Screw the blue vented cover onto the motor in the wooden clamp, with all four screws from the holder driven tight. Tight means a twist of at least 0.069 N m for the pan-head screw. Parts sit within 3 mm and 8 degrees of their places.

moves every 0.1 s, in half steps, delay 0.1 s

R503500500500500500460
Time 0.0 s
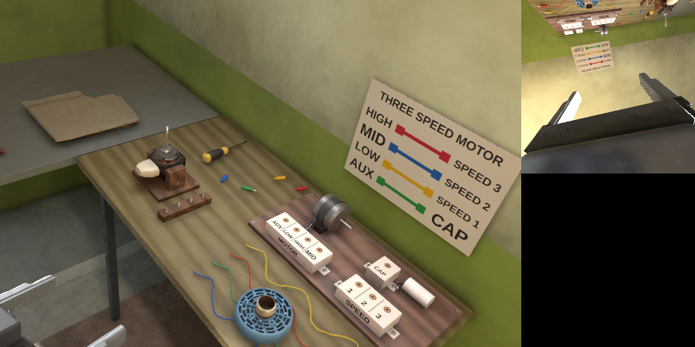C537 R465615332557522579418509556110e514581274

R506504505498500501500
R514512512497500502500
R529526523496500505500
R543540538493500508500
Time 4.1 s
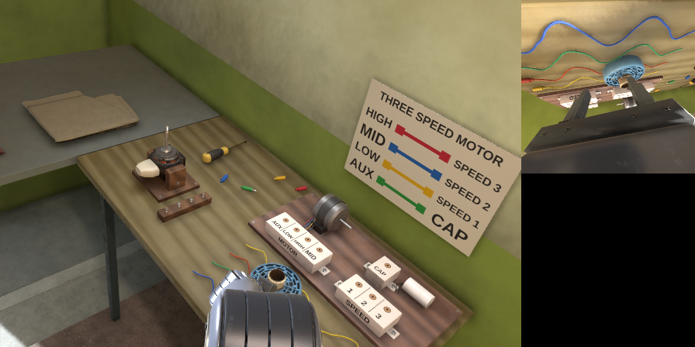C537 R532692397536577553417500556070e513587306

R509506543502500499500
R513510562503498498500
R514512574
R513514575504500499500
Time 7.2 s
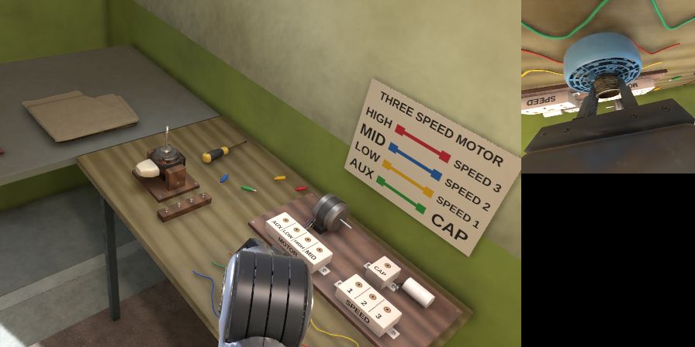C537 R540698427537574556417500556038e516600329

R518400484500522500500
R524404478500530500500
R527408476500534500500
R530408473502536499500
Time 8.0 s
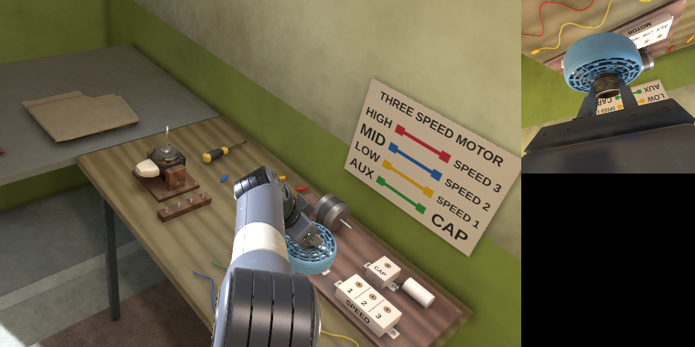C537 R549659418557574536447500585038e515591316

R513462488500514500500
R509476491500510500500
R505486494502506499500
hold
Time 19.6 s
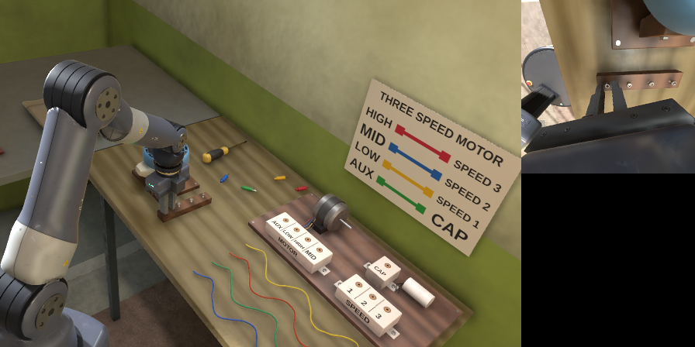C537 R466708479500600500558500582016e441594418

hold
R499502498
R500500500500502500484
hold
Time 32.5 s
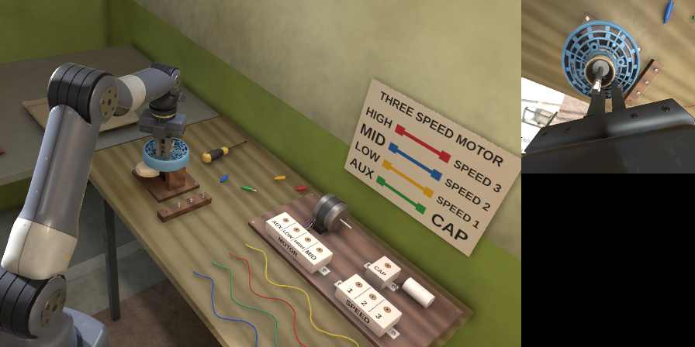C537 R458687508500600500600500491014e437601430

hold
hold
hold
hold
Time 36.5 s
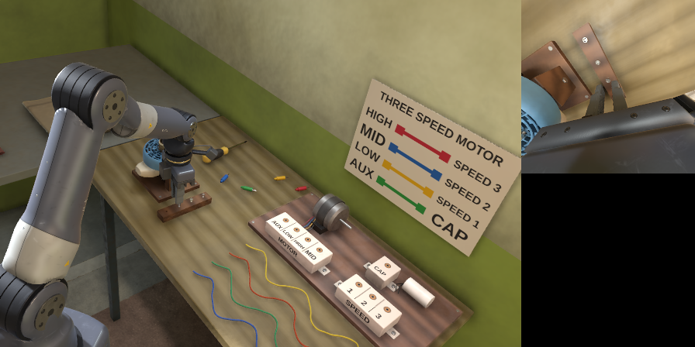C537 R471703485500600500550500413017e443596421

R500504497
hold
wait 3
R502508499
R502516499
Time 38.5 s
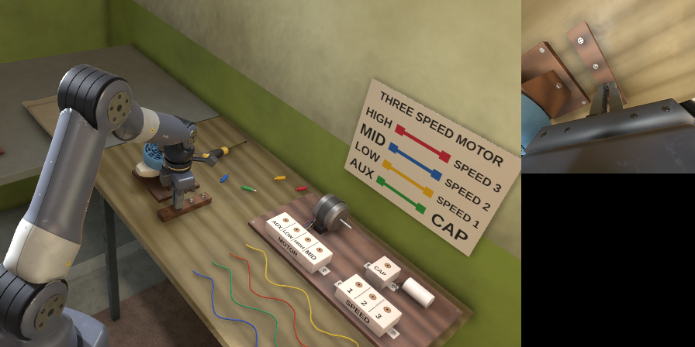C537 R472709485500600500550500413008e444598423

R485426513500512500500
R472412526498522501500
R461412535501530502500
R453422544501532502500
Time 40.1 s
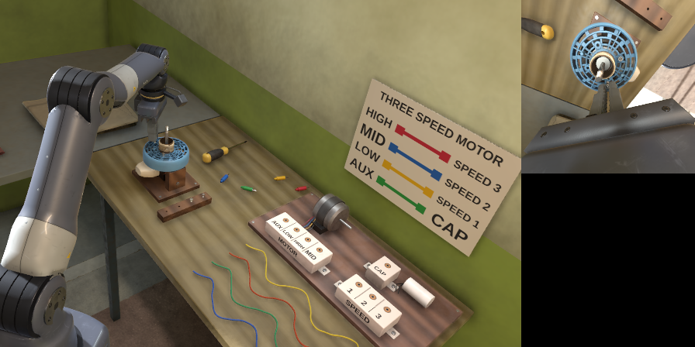C537 R449680518500600500491500400008e434606436

hold
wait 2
R500500497
hold
hold
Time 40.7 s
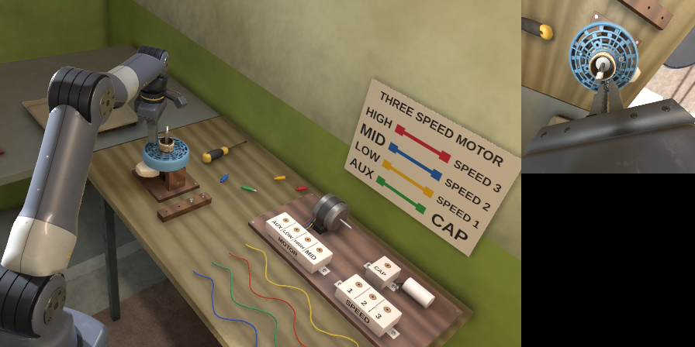C537 R449681519500600500491500400008e434606437

hold
R500500497
R501504494
R501506494
R499508496
R500510497
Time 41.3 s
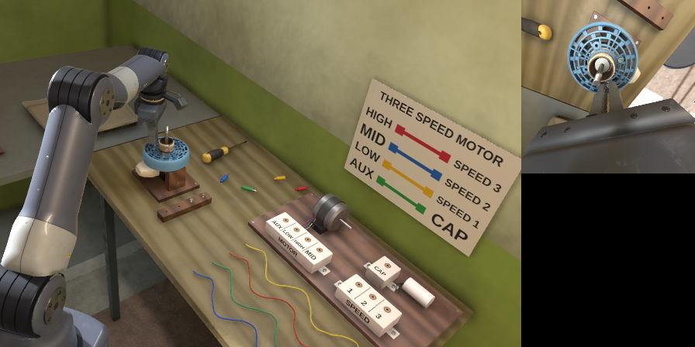C537 R449682518500600500491500400008e434606436

R500508497
R500506497
R499506498
R499506498
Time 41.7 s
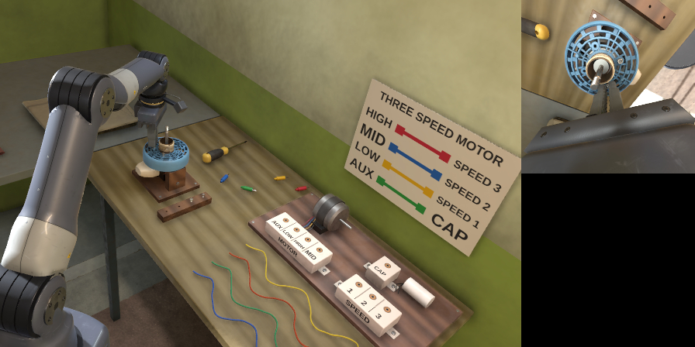C537 R449684518500600500491500400008e434606437

R500506497
R500506497
R502508499
R500508497
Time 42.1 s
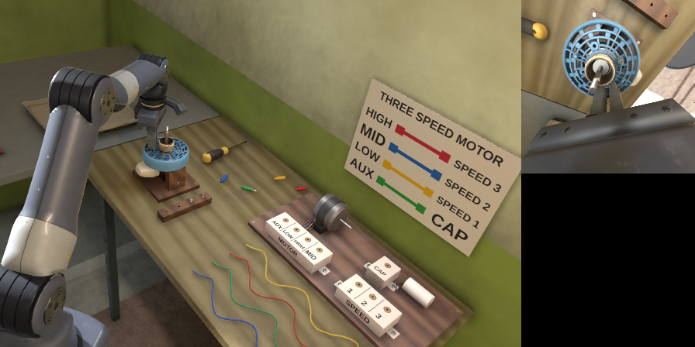C537 R449686518500600500491500400008e434606437

R500498497
hold
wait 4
R500498500500536500500
R501500502500568500500
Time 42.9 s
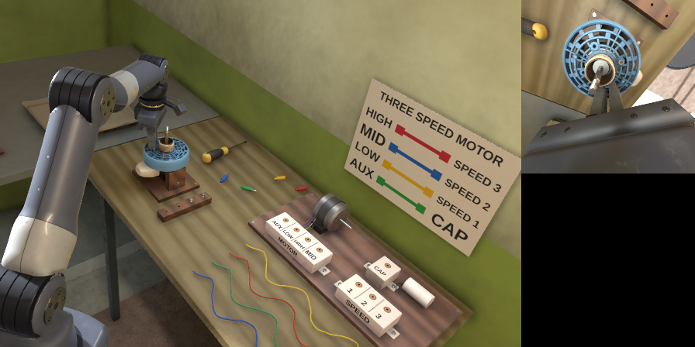C537 R449686518500600500491500400008e434606437

R500500500501556502500
R502500499501528502510
R502500499500510500506
hold
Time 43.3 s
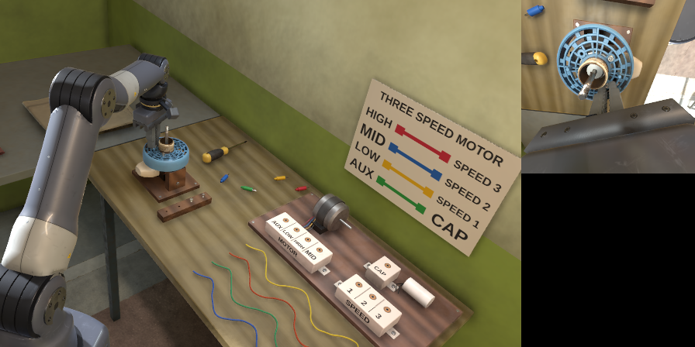C537 R449686519500600500455500411010e434607438

hold
R499496498
R496484498
R493472498
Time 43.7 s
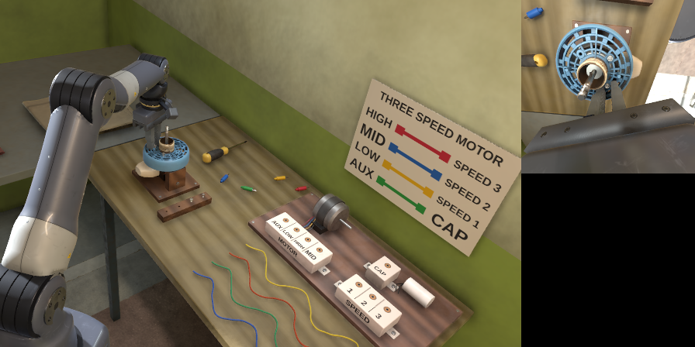C537 R449687519500600499454500411014e434607438

R489464488500496500500
R487466475500488500500
R490478455500478500500
R499490441500468500500
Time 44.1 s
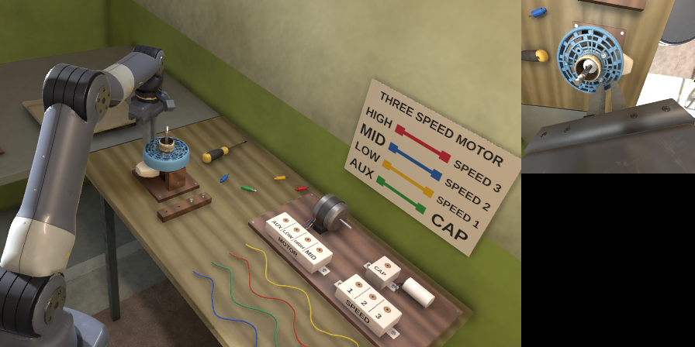C537 R447680516500600499458500409014e433604434

R525498440500464500500
R550502446500462500500
R563504457499462498500
R569506465499464498500
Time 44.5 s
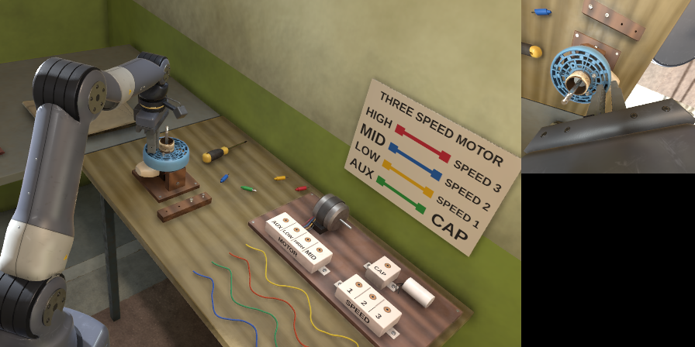C537 R454679503500600500487500401014e434597425

R569506469499464498500
R570510471499462498503
R563524474500464500500
R555538477500464500500
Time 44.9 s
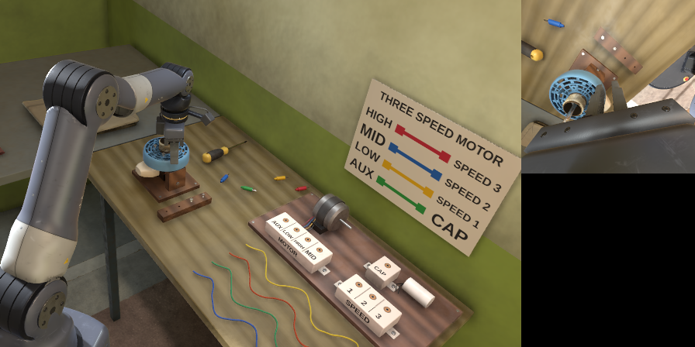C537 R469682497500600500515500401017e439596422

R545550480499462498500
R541560482499462498500
R532560486499470498500
R525556490500478500500
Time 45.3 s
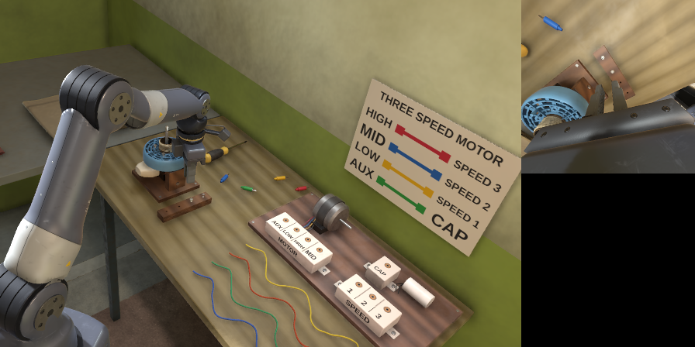C537 R478692494500600500539500408017e445598423

R514550492500486500500
R506540495500494500500
R502526499
R502514499
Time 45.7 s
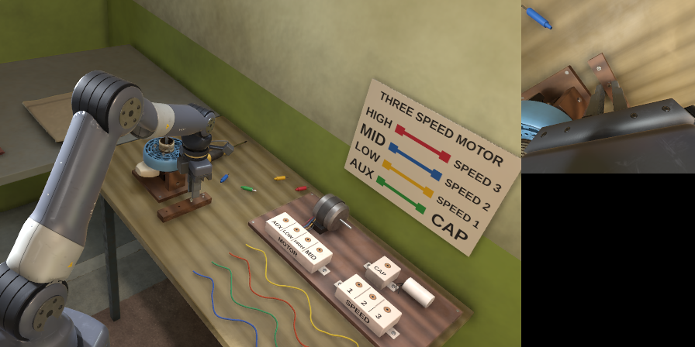C537 R481704492500600500549500413017e448602427

R499506498502500499500
R499502498
hold
hold
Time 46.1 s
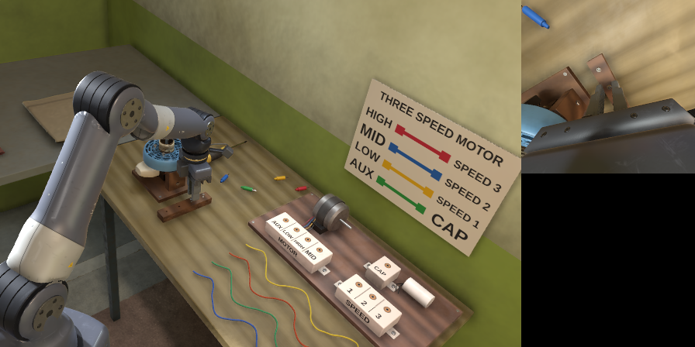C537 R481705492500600500549500413017e449602427

hold
R500508497
R502516499
R500516500
R500510500
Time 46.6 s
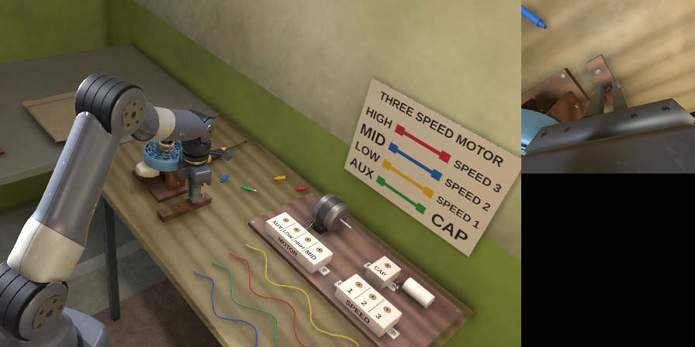C537 R481708492500600500549500413017e449603428

R499504498
hold
hold
R500498497500500500484
hold
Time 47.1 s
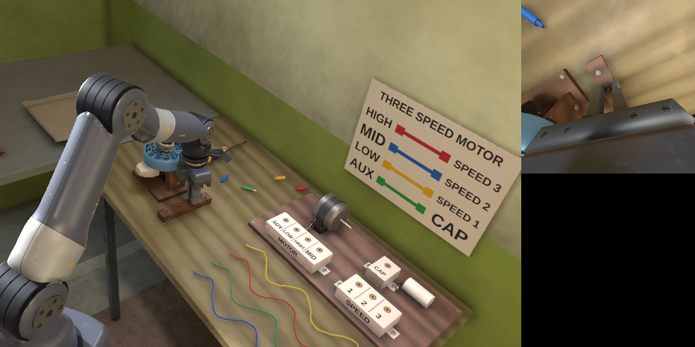C537 R481709492500600500549500413017e449604429

hold
hold
hold
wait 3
R499486498
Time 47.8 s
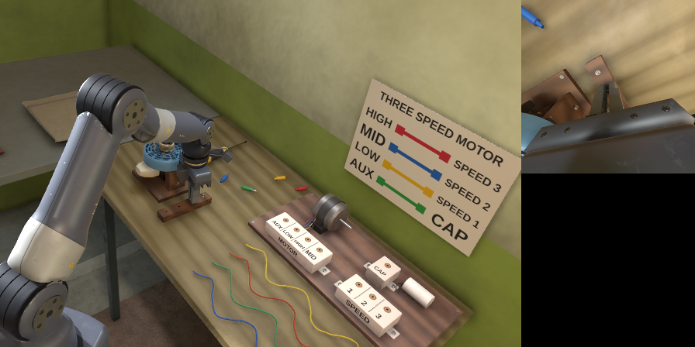C537 R481709492500600500549500413008e449603428

R500470500500498500500
R498448507500492500500
R495432514500486500500
R493426520500476500500
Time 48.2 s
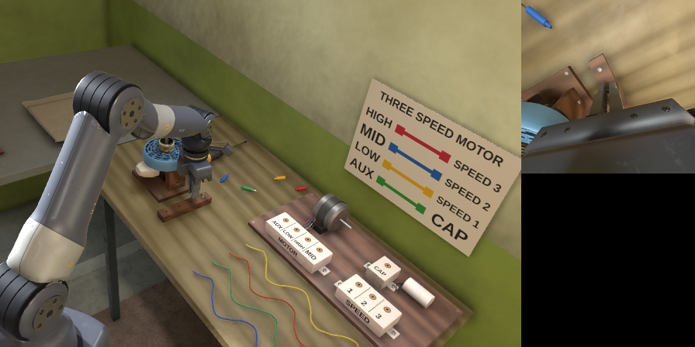C537 R481703493500600500552500414008e448602427

R491426529499468498500
R488432534499466498500
R485438538500464500500
R486452545500464500500
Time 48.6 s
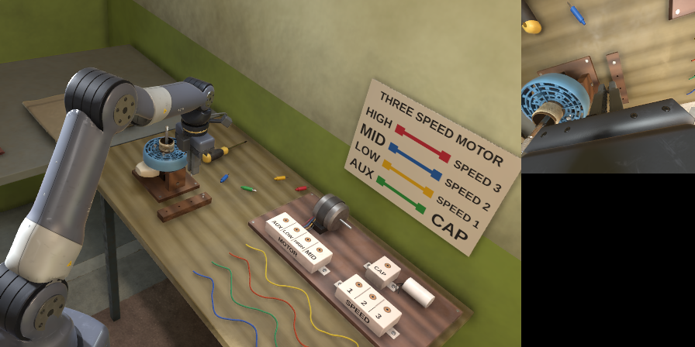C537 R479687499501600500569500427008e445600426

R483464555500464500500
R479478563500464500500
R478488568500464500500
R473494569500464500500
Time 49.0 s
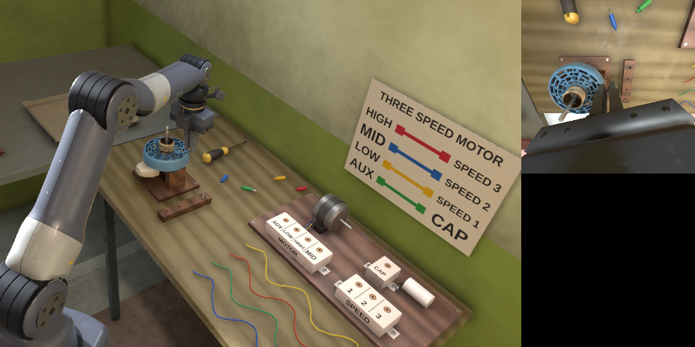C537 R475679511500600500586500449008e445605433

R470494561500466500500
R460494547500466500500
R452496530502468499500
R455500513502474499500
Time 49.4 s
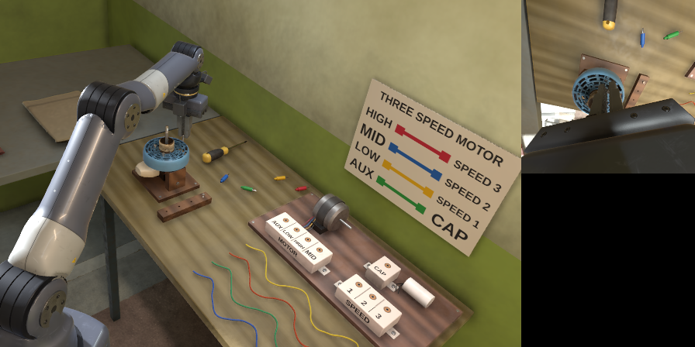C537 R468678525500600500597500474008e443615443

R461504504500480500500
R476510498500488500500
R488514497501494502500
R496512498
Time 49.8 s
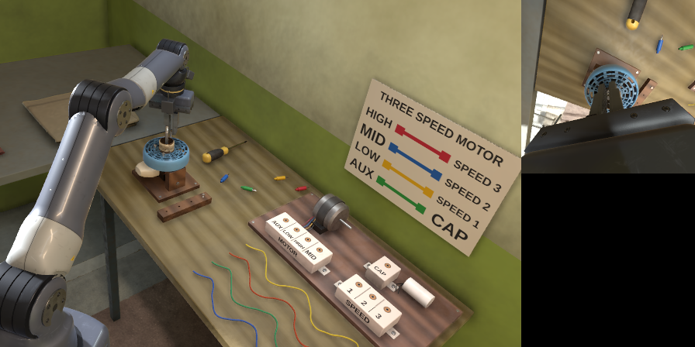C537 R460679526500600500599500490008e439615444

R499508498500500500500
R500506497
hold
hold
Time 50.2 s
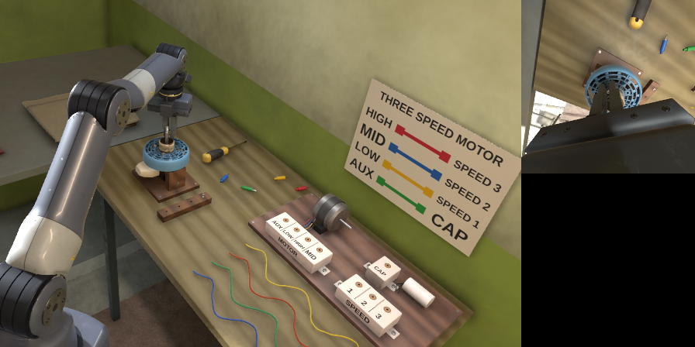C537 R459681526500600500600500491008e439614444

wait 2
R500500500
R501506502
R502510499
R502510499
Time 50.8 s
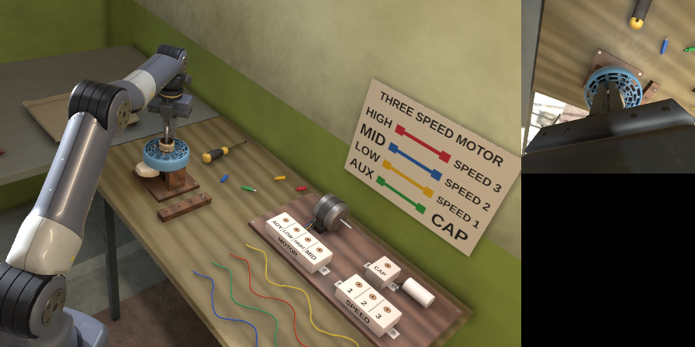C537 R459683527500600500600500490008e439615444

R502506499
R499508498
R499506498
R499506498
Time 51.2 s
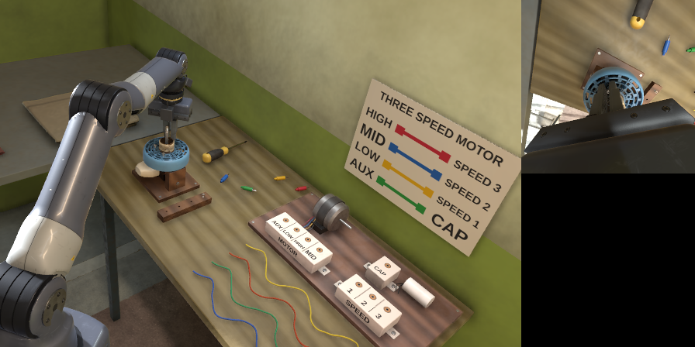C537 R459685527500600500600500490008e440615444

R500506497
R500506497
R502506499
R502508499
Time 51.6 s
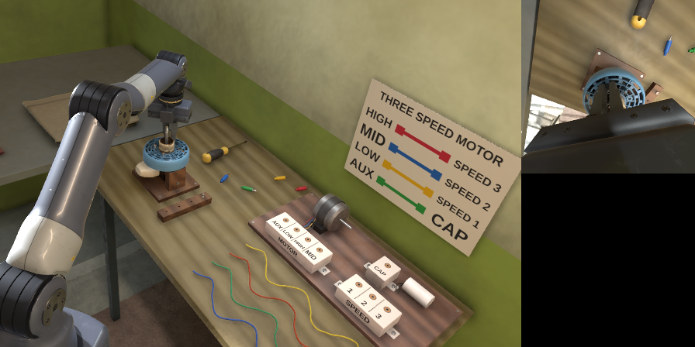C537 R459686527500600500600500490008e440615445

R500498497
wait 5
R502498499500506500500
R503500498500536500500
R503500498500564500500
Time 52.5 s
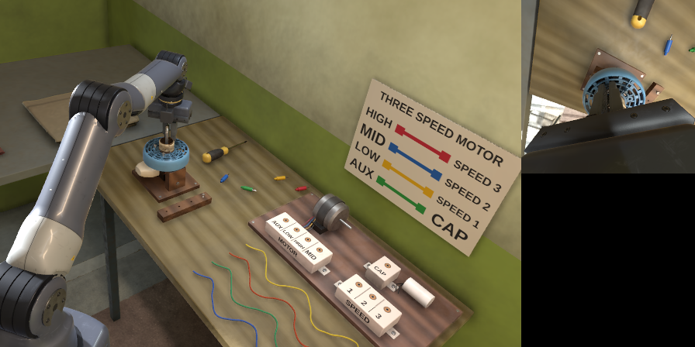C537 R459686527500600500599500489008e440616445

R503500498500552500500
R502500499501528502510
R500500497501510502506
hold
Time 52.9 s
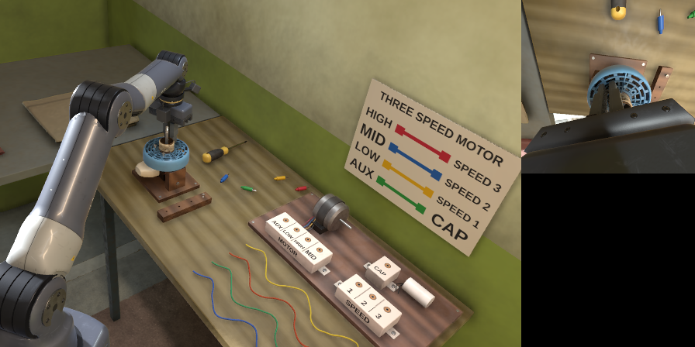C537 R460686527500600500589500455009e440616445

hold
R502496499
R501486502
R502474503
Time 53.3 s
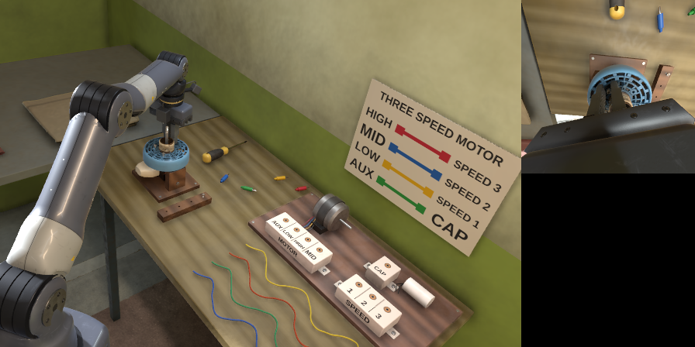C537 R460687527500600500589500454014e440616445

R511464505500504500500
R524464502500508500500
R543478488500516500500
R561494468500524500500
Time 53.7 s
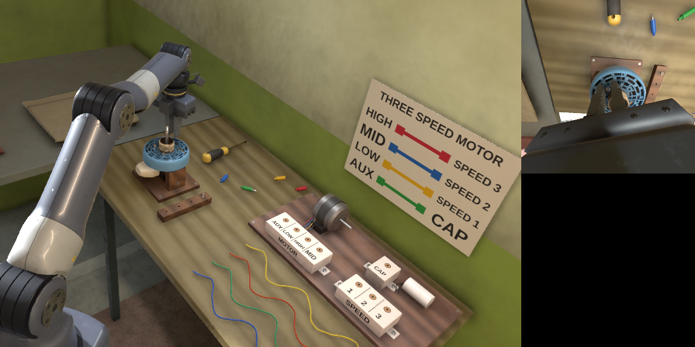C537 R461681528500600500588500453014e441617445

R568504441500530500500
R565510423500534500500
R560522416502534499500
R553538420500534500503
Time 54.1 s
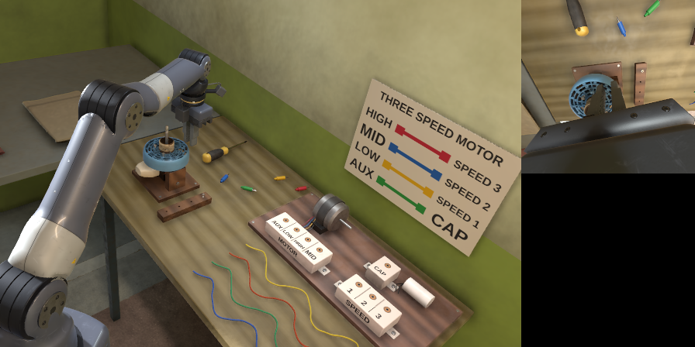C537 R476680517500600500575500434014e446611438

R543554434500532500500
R534564448500530500500
R526564461500524500500
R518556474500516500500
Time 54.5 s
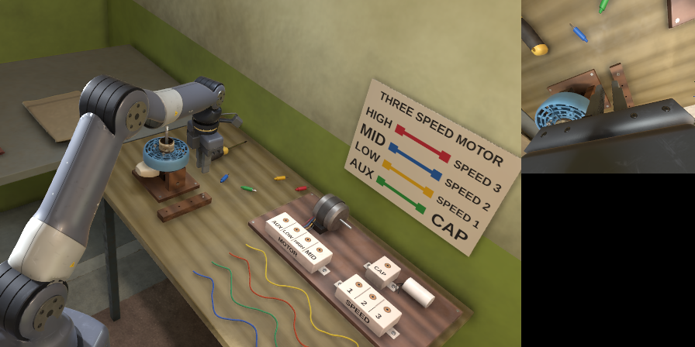C537 R486692502500600500556500417017e450605430

R508550484500508500500
R503540490
R502524496
R500514497
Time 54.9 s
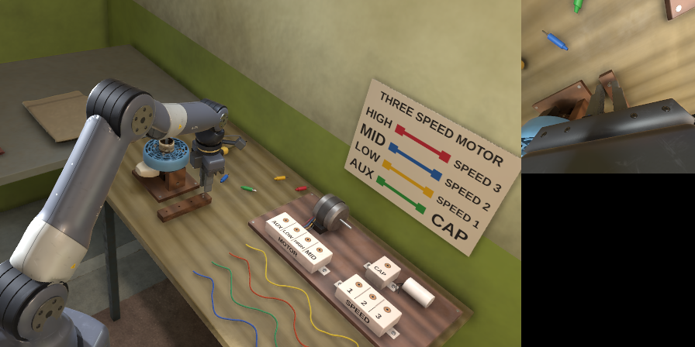C537 R489703499500600500550500413017e453607431

R499506498500502500500
hold
R500498500
hold
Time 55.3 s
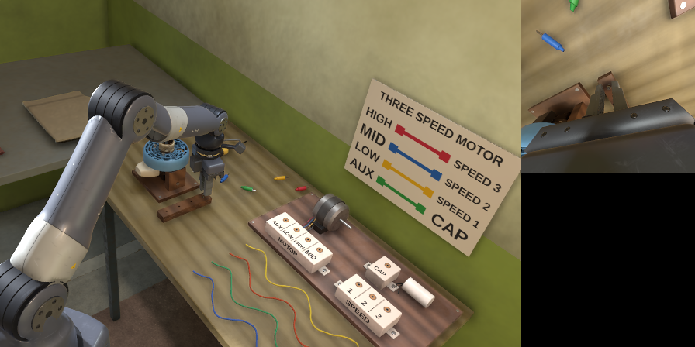C537 R489705499500600500549500413017e453608432

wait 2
R499508498
R499516498
R499516498
R500510500
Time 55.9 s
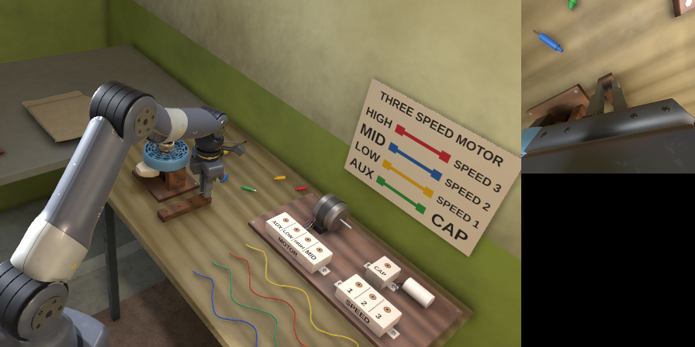C537 R489708499500600500549500413017e453609432

hold
R500500497
R500498497500500500484
hold
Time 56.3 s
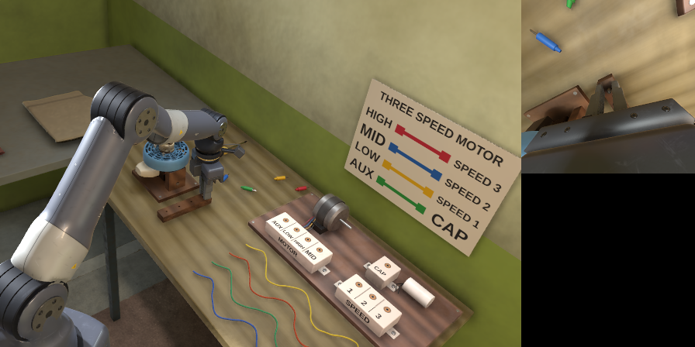C537 R489709499500600500549500413017e454609433

hold
hold
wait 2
R499488498
R499474498
